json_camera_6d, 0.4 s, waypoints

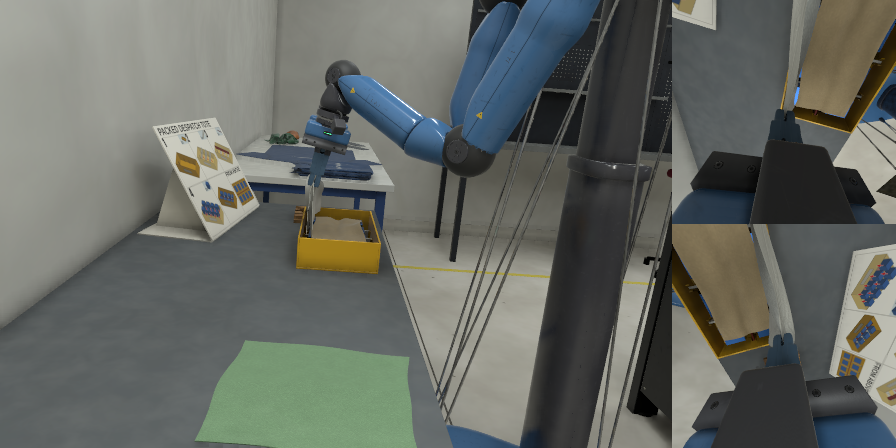R -49 -142 1382, -27 93 23, -96 -26 -7, 2. L -47 -95 1201, -28 93 24, 96 27 8, 3. Base. Camera 1193, 7 -97 -25
{"right": {"position": [-0.049, -0.142, 1.382], "rotation": [0.009, 0.243, -0.970, -0.963, -0.259, -0.074], "gripper": 0.002}, "left": {"position": [-0.047, -0.095, 1.201], "rotation": [-0.008, -0.248, 0.969, 0.961, 0.267, 0.076], "gripper": 0.003}, "base": [0.000, 0.000, 0.000]}

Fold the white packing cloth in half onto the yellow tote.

{"right": {"position": [-0.035, -0.125, 1.386], "rotation": [0.009, 0.250, -0.968, -0.953, -0.291, -0.084], "gripper": 0.000}, "left": {"position": [-0.034, -0.079, 1.205], "rotation": [-0.008, -0.253, 0.967, 0.951, 0.296, 0.085], "gripper": 0.000}, "base": [0.000, 0.000, 0.000]}
